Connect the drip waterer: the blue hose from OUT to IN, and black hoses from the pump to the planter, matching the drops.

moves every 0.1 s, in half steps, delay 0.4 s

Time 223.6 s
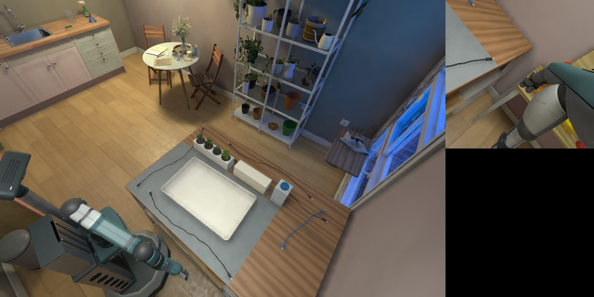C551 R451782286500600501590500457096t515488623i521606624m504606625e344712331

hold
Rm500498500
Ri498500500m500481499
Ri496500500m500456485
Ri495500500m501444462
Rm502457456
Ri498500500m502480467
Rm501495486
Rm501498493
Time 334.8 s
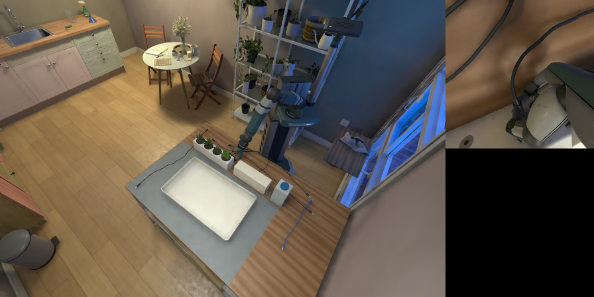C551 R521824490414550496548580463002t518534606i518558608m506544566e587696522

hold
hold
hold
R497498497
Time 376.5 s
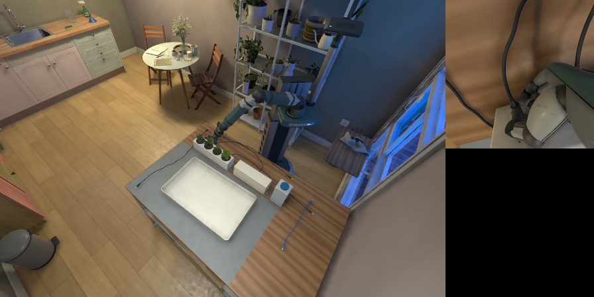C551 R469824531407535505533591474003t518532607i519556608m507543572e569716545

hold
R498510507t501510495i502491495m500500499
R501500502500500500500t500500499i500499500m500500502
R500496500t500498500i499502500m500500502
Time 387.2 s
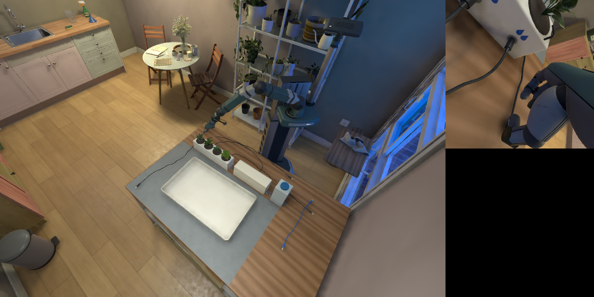C551 R476817559495593537415516449018t517524607i517570607m507544574e570707559

R501508523481532506500
R503508522480532504500
R503506522480532504500
R503506522480532504500
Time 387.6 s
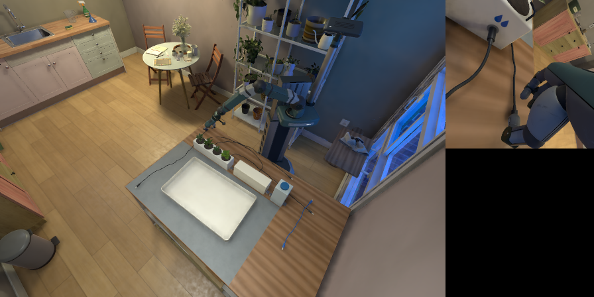C551 R477819563500597524405508470018t517524607i517570607m507544574e570707562

R503508522480532504500
R503508522481532506500
R503508524481532506500
R503508522481532506500
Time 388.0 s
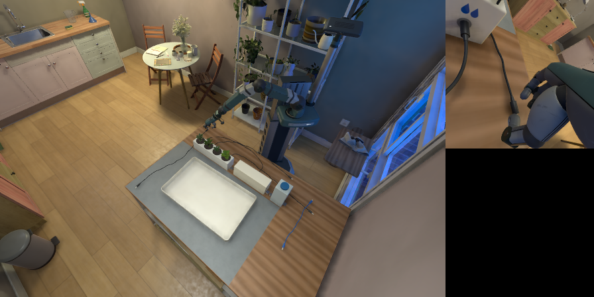C551 R477820567501600509400502493018t517524607i517570607m507544574e570708565

R504510522479532506500
R505510524479530506500
R503508524481530506500
R504508522481528506500
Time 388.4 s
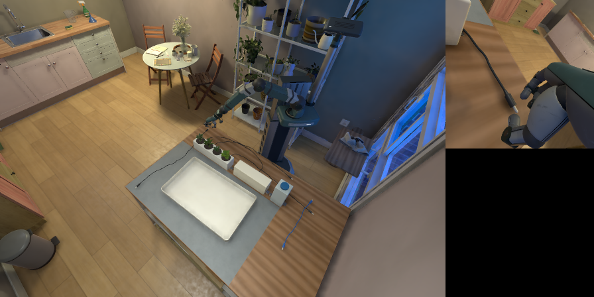C551 R478822571498600494401499517018t517524607i517570607m507544574e570708568

R503508516485524505500
R502506512489516503500
R500502508494508502500
hold
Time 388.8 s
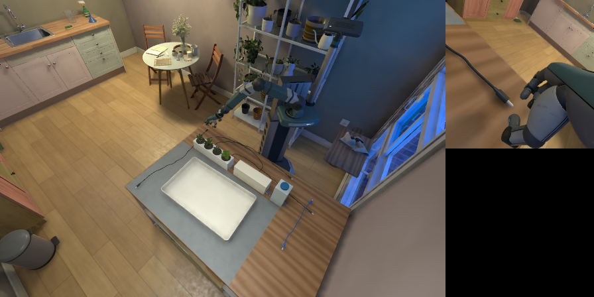C551 R478824575490598480408499539018t517524607i517570607m507544574e570709571

hold
hold
R489504491t500502499i500499500
R477508480500496500500t500507498i501494498m500500498
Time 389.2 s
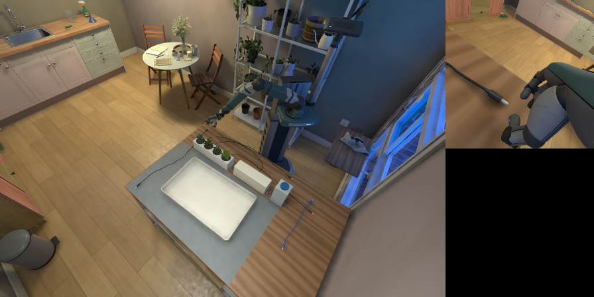C551 R478825578485595473414501551018t517524607i517570607m507544574e570709572

R466512471500494500500t500503499i500498500m499500500
R461516468500494500500t500508498i501493498m500500498
R464518471501496502500t500499500i500499500m500500501
R472520477501496502500t500504499i500495499m500500499
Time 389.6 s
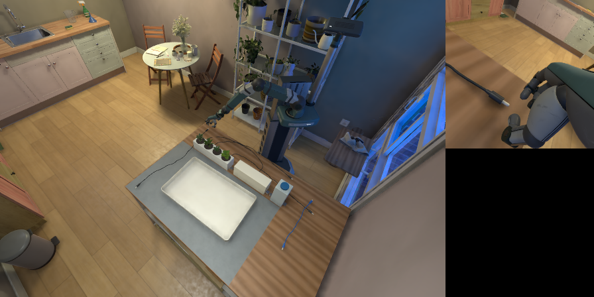C551 R477826577485595473414501550017t517525606i517569607m507544574e570710572

R484522488t500496502i499503502m500500502
R494524495t500497501
R499518498
R502512499
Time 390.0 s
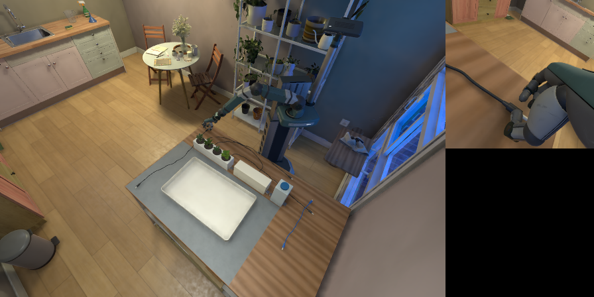C551 R469829570486595472412501547009t517530605i518564606m506543573e567718569

R500504500
hold
R500502500
Ri500501500
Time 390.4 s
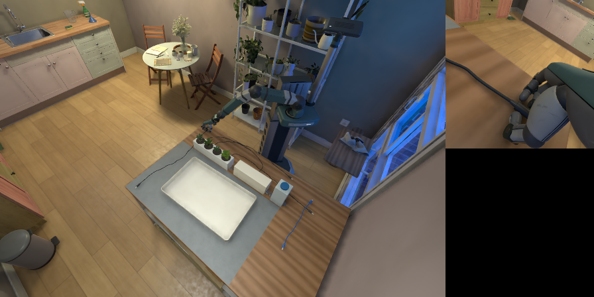C551 R468833569486595472411500546013t517527606i517567608m506543574e566723568

Rt500505500i500495500
hold
hold
Ri501495500
Ri501495500
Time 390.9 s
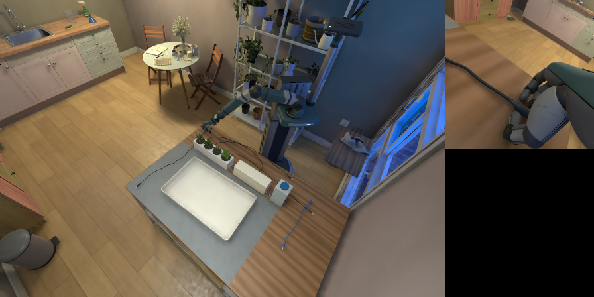C551 R468834569486595472411500546013t517527606i517567608m506543574e566723568

Rt500502500i501495500
Rt500499500i500495500
Rt500500499i500499499m500500499
Rt500502499i500499499m500500497
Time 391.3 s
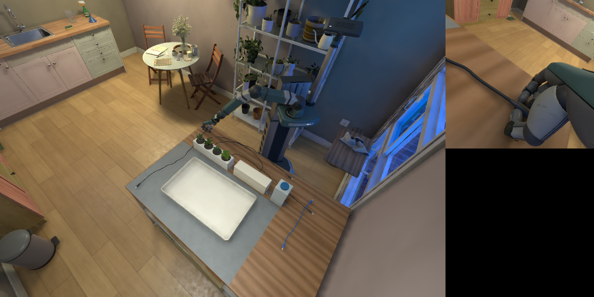C551 R468834569486595472411500546006t518531606i518562608m506543574e566723568

hold
Rt500503499i500498499m500500497
Ri500497499m500500497
Rm500500497
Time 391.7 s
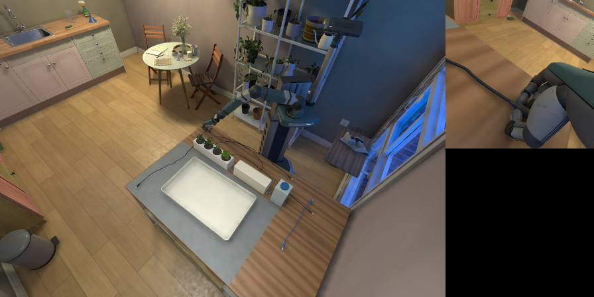C551 R468834569486595472411500546004t518531606i518557608m506543574e566723568

hold
R499502502504494499500t500501500m500500497
R499502502509488495500
R497500505515482493500
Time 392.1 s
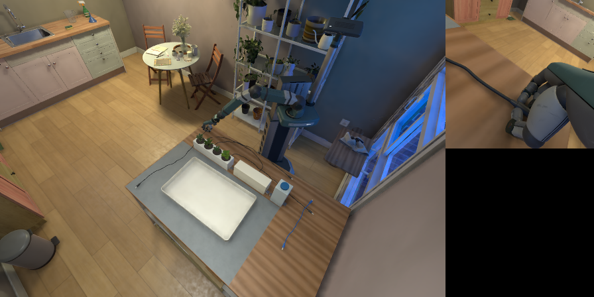C551 R468834569486595472411500546002t518533606i518558607m506544570e566723568

R498502507521476494500
R496502507523472493500
R496502507523470493500
R496502507524470495500
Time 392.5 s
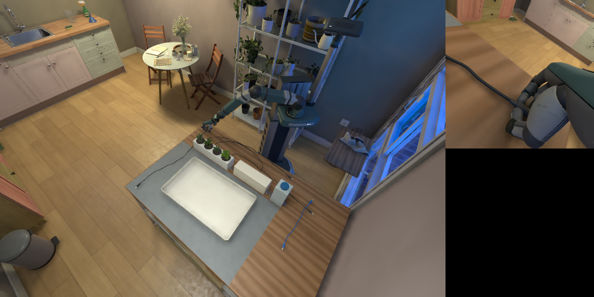C551 R468834570488596475409500542002t518533606i518558608m506544567e565724568

R496500507522470496500
R496500507522470497500
R498502507522470497500
R498502507523470499500i500498499m500500501
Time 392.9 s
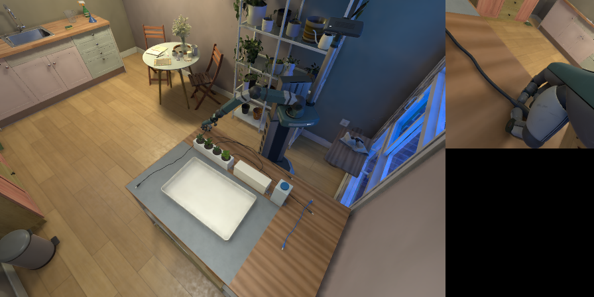C551 R467834572496599489403499524002t518533606i518558608m506544566e565725568

R498502507523470501500
R498502507524470503500i500497499
R498502507524472503500
R498502509525472505500t499501499m500501499
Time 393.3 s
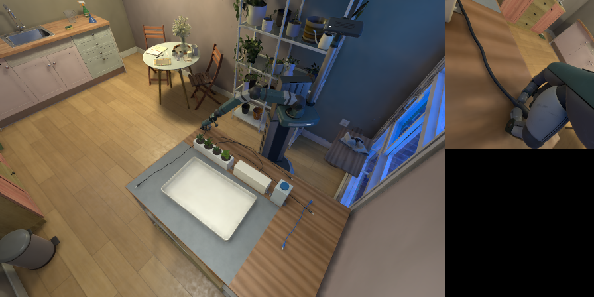C551 R467834574499600505400499502002t518533606i518558607m506544566e565727568

R497502509525472507500
R497502509525472507500
R498502509526474509500
R498502509524476511500
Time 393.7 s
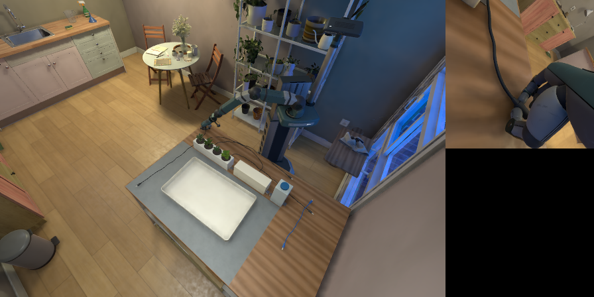C551 R466833576495597522402499480002t518533606i518558607m506544567e565727568

R498502509525476513500
R498502509527476513500
R498502509525480513500
R498502509521484513500
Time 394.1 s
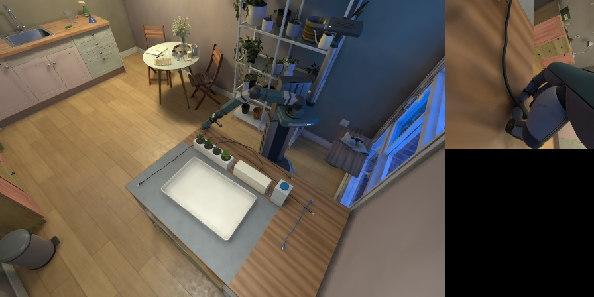C551 R465833578483591537408499460003t518534606i518558607m506544566e565726568

R498504507516488510500
R499504504508494506500
hold
hold
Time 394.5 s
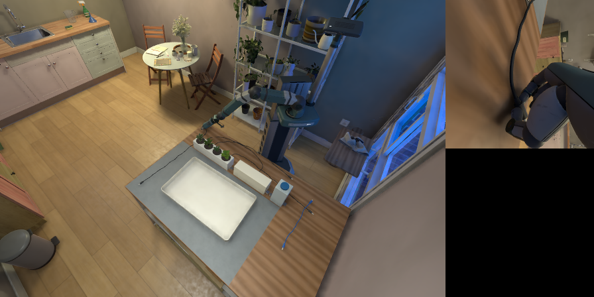C551 R464832580468581549416500445003t518534606i518558607m506544566e565725568

Rt500502499i501496499
Rt500505498i501494498
Rt500507497i501492497m500500499
Rm500500498
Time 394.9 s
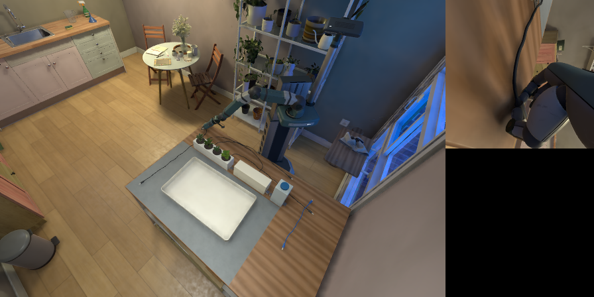C551 R463832581461575553419500441003t518534606i518558607m506544566e565726568

Rt501508496i502491496m500500497
hold
R500502500t501509495i502490495
R502496499t501510495i502489495
R502486499t501511495
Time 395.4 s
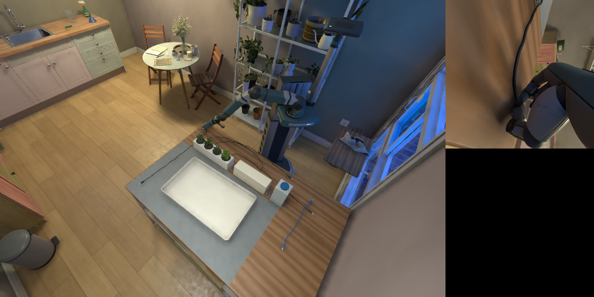C551 R463832581461575553419500441002t518534606i518558607m507544565e565726568

R501466502503498503500t501509496i501490496m500501499
R501450502505496509500t500506497i498494497
R503434503511494516500t500504498i498495498
R506422505515492521500
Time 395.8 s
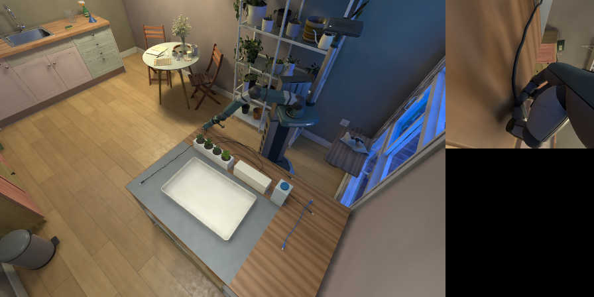C551 R463832581461576553419500441001t518534606i519557607m507544563e565725568

R506412507518492526500i501494497
R506408507521492529500t501504498
R506410507521492529500t501506497i502493496
R504410507523494529500t501507496i502492495
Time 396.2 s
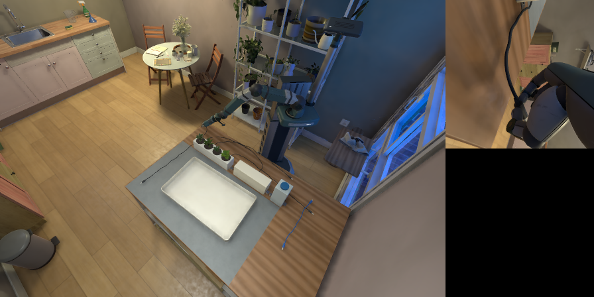C551 R463822582455570555421497439002t517534606i518557608m506545562e567717568

R505410509523494529500t501508496i502491495
R505410509523496529500t501509495i501490494
R505406509521498527500t501510495i501489494
R504404507519498528500t501511494
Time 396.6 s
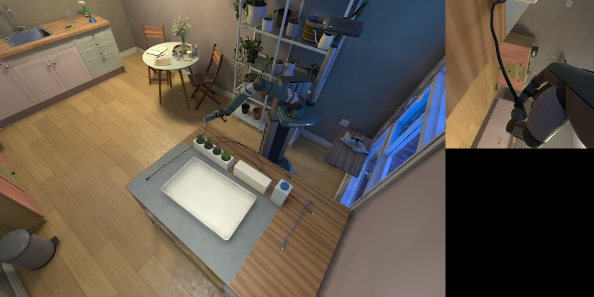C551 R464802583439551560426491433002t518534606i518557608m506545562e571705568

R504400507516500526500t501509495i502491495
R504400507516500526500t501508496i502492496
R506398507516500526500t501504498i501495498
R506400507514502525500t501505498
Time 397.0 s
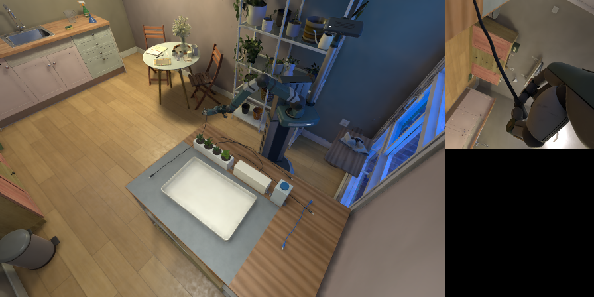C551 R465782585429527565431488429002t518534606i518557608m506545562e576697568

R504398507514502525500t500504498
R504398507516502525500
R504398505516504525500i501494497
R504398505513504523500
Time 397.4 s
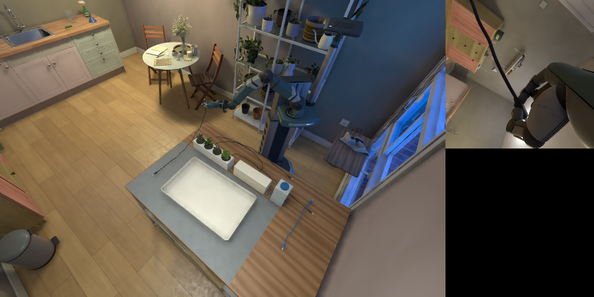C551 R466759586426505567434483427002t518534606i519557608m506545562e581689567

R506398505510502520500
R506398505507502515500
R505400503505502509500
R503400503504502507500
